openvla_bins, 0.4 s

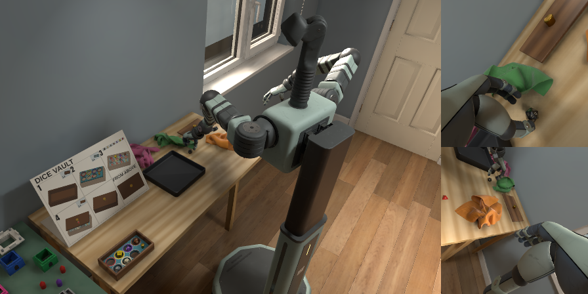R 286 -228 1914, -9 79 61, -99 -12 0, 81, tips 13 -10 103, 18 89 104, 3 90 105, -11 90 102. L -154 -5 1848, -8 78 62, 77 44 -45, 39, tips 13 -14 105, 20 -65 105, 6 -65 106, -8 -34 56. Base. Camera 1194, 8 -78 -62

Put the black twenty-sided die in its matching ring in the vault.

128 128 128 128 128 128 255 128 128 128 128 128 128 128 128 128 128 128 128 127 135 132 128 128 128 122 128 128 128 128 128 128 128 128 128 128 128 128 128 128 128
